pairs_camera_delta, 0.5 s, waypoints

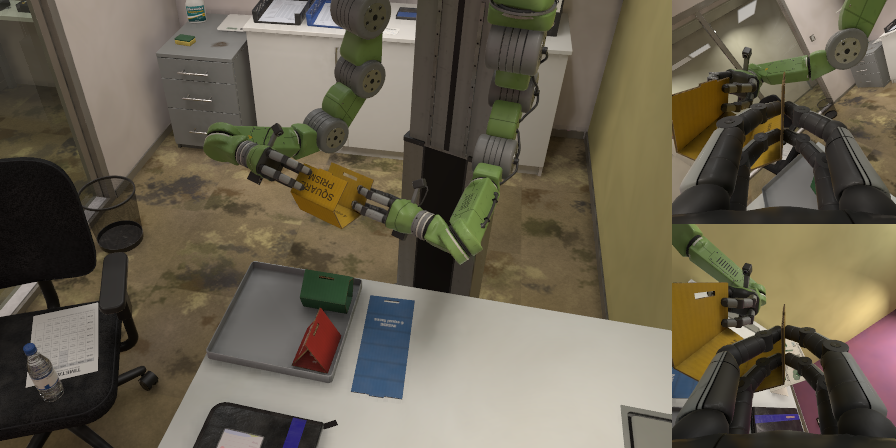R -69 -96 1367, 79 38 -48, -42 -23 -88, 0, tips 18 -6 145, 18 6 146, -18 6 146, -18 -7 146. L 58 -60 1420, -79 -38 48, 52 1 85, 0, tips 19 4 146, 18 -8 146, -18 -8 146, -18 4 146. Base. Camera 1250, -2 -76 -64

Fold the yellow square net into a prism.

R: position x=+8 y=+3 z=+15 rotation rx=-16.7 ry=-8.2 rz=+10.1 thumb thumb_x=+0 thumb_y=+21 thumb_z=-13 index index_x=+0 index_y=-32 index_z=-21 middle middle_x=+0 middle_y=-32 middle_z=-22 ring ring_x=+0 ring_y=+33 ring_z=-21 | L: position x=-7 y=-3 z=-15 rotation rx=+16.8 ry=+7.6 rz=-10.4 grip=+1 thumb thumb_x=+0 thumb_y=-24 thumb_z=-15 index index_x=+0 index_y=+31 index_z=-20 middle middle_x=+0 middle_y=+32 middle_z=-21 ring ring_x=+0 ring_y=-29 ring_z=-19 | base forward=+0 left=+0 turn_left=+0.0
